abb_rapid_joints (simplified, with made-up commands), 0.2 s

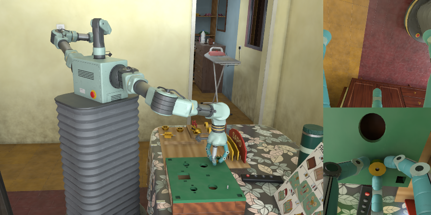R joints 97 114 -112 96 -121 89 115, 171 -666 96, 0 0 -100, 93 38 0, 29, tips 0 -22 146, 19 10 147, -20 12 146. L joints -5 115 6 103 -97 102 -107, 361 502 338, 0 0 -100, 0 -100 0, 142, tips 0 82 147, 71 -41 147, -71 -41 147. Torso joints 369. Base. Camera -886 -1298 737, 70 65 -30, 68 -73 1
T_ROB_R: MoveAbsJ [96.6,113.6,-111.6,96.5,-120.9,89.2,115.5], v10, fine, tool0;
T_ROB_R: g_MoveTo 28.7;
T_ROB_R: Set_thumb [0.0,-21.9,146.2];
T_ROB_R: Set_index [19.1,10.2,146.8];
T_ROB_R: Set_middle [-20.1,12.0,146.0];
T_ROB_L: MoveAbsJ [-4.8,115.2,5.7,103.3,-97.1,102.1,-107.1], v10, fine, tool0;
T_ROB_L: g_MoveTo 142.1;
T_ROB_L: Set_thumb [0.0,82.0,146.6];
T_ROB_L: Set_index [71.1,-41.0,146.5];
T_ROB_L: Set_middle [-71.1,-41.0,146.5];
Set_torso [369.2];
Set_base [0.0,0.0,0.0];

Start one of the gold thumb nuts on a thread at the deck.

T_ROB_R: MoveAbsJ [92.7,112.9,-110.4,96.5,-118.4,86.1,82.3], v80, fine, tool0;
T_ROB_R: g_MoveTo 34.9;
T_ROB_R: Set_thumb [0.0,-24.8,146.7];
T_ROB_R: Set_index [22.6,12.2,147.1];
T_ROB_R: Set_middle [-21.6,12.5,146.2];
T_ROB_L: MoveAbsJ [-4.9,115.0,5.6,103.5,-97.2,101.9,-106.9], v10, fine, tool0;
Set_torso [371.4];
Set_base [0.0,0.1,0.0];
